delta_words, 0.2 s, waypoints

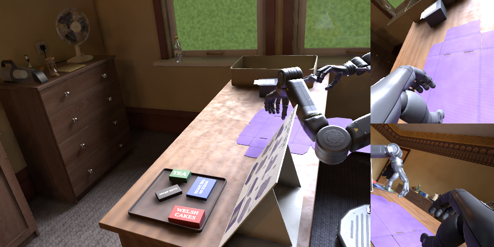R 612 533 1385, -70 64 -33, -65 -76 -8, 42, tips 16 19 124, 21 76 125, 4 78 125, -12 79 122, -28 81 109. L 341 562 1166, 0 100 0, 16 0 -99, 48, tips 16 -20 124, 21 -81 126, 4 -86 125, -12 -86 122, -28 -88 109. Base. Camera 1446, -5 43 90, 99 12 0

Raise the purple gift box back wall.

R right 30 down 20 near 10 tipnear 2 ccw 8 tipleft 11 close 2t500499500i500501500m500499500r500499500l500500500 L left 10 down 20 away 10 cw 13 open 14t500512500i500496500m500500500l500499500 B500500500
